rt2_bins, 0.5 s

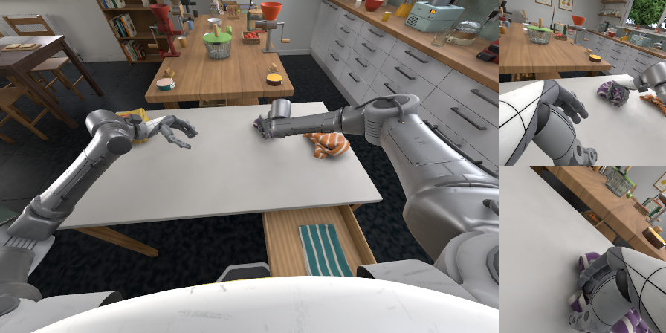R 786 -137 821, 0 0 -100, 98 21 0, 42, tips 14 22 134, 25 79 136, 6 80 135, -11 80 131. L 595 173 987, -12 -70 -71, -99 17 0, 49, tips 13 -18 134, 25 -83 136, 6 -84 135, -11 -84 131. Base. Camera 130 -6 1415, 60 -5 -80, -9 -100 0

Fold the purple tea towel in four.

0 128 129 125 128 128 129 153 128 128 128 128 128 128 128 127 128 128 128 128 128 128 128 128 128 128 134 128 128 128 128 128 128 128 128 128 128 128 128 128 128 128
